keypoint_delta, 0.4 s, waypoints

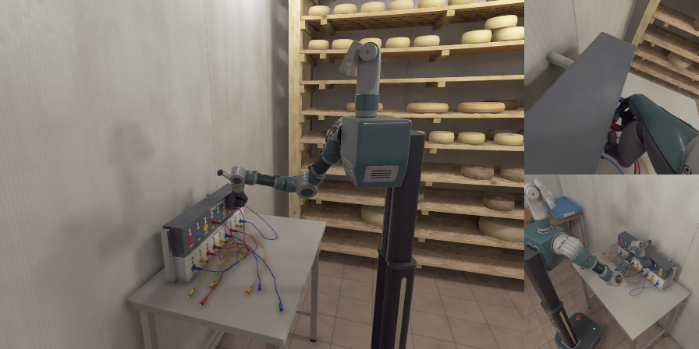R -167 579 1438, -37 92 -10, 36 24 90, 6, tips 14 33 105, 18 64 108, 7 45 64, -10 42 57, -22 41 51. Base. Camera 733, -1 27 96, 100 2 0

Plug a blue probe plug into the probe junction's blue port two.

R502498500497498494502501507t503493501i500503500m499499510r500498505l501498507 B500500500
